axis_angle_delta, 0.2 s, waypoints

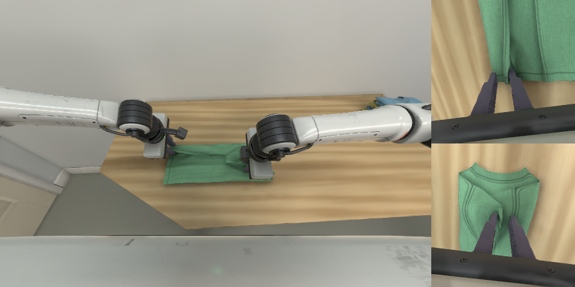R 378 -110 810, 26 0 -97, -97 -1 -26, 24. L 452 169 805, 33 0 -94, -94 -1 -33, 25. Base. Head 0 54. Camera 143 0 1265, 59 0 -81, 0 -100 0

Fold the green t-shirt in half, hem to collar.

right position: -0.4 0.0 0.0; rotation: 0.00 1.00 0.00 3.5; gripper: 3.0
left position: -0.4 0.0 0.0; rotation: 0.00 1.00 0.00 4.3; gripper: 3.0
base: 0.0 0.0 0.0
head: 0.1 0.0
